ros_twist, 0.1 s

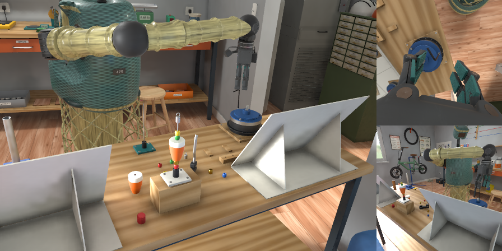R 607 362 197, 1 1 -100, -70 71 0, 67. Camera 1502 -578 613, -72 54 -44, 58 81 5

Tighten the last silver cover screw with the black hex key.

twist: {linear: {x: -0.003, y: -0.009, z: -0.045}, angular: {x: -0.01, y: -0.03, z: 0.20}}
gripper: {position: 0.067}
